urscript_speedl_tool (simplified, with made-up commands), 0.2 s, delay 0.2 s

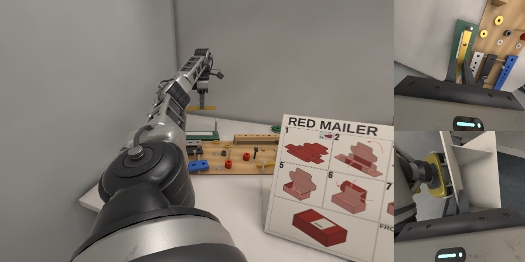R 225 231 -140, -54 81 20, 83 49 25, 3. L 24 232 675, 0 100 0, 2 0 -100, 12. Base. Head 74 29. Camera 405, 0 48 88, 100 0 0

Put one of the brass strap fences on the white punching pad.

right: speedl(in_tool([0.000, 0.000, 0.000, 0.00, 0.00, 0.00]), a=5)
right: rq_move(255)
left: speedl(in_tool([-0.007, -0.007, 0.221, 0.00, 0.00, 0.00]), a=5)
left: rq_move(254)
set_base([0.000, 0.000, 0.00])
set_head([0.00, 0.00])
